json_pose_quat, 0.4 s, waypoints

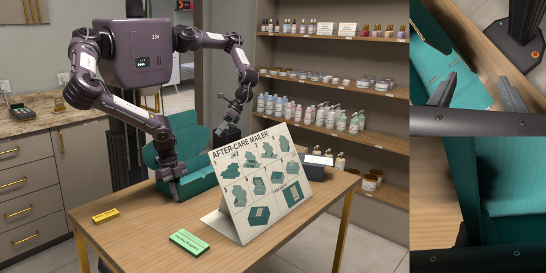R 427 -106 821, 35 -1 -94, 0 100 -1, 9. L 289 249 949, -20 -59 -78, -71 64 -30, 60. Base. Camera 1246 -743 1454, -68 64 -36, 69 73 0
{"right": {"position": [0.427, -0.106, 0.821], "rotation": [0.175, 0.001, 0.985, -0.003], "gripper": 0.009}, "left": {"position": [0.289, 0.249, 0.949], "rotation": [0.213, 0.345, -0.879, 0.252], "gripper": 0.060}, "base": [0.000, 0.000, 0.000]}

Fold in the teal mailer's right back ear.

{"right": {"position": [0.427, -0.106, 0.817], "rotation": [0.185, 0.005, 0.983, 0.000], "gripper": 0.000}, "left": {"position": [0.282, 0.256, 0.899], "rotation": [0.192, 0.210, -0.934, 0.218], "gripper": 0.064}, "base": [0.000, 0.001, 0.000]}
